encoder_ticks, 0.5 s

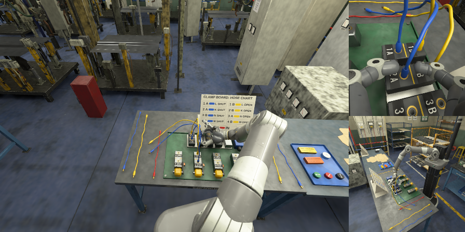R joints 50 78 12 75 36 73 -83, 642 -199 96, 48 74 -47, 86 -51 8, 25, tips 0 -25 158, 30 125 157, 0 23 160, -30 122 159. Torso joints 983. Base. Head -13 45. Camera 19 138 994, 69 -16 -71, -22 -97 0
2621,2936,2188,2905,2460,2882,1109,25,0,-25,158,30,125,157,0,23,160,-30,122,159,983,0,0,2048,1901,2562

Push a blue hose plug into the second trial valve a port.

2622,2942,2186,2893,2454,2890,1110,14,0,-20,158,30,124,157,0,16,160,-30,124,157,983,0,0,2048,1901,2562
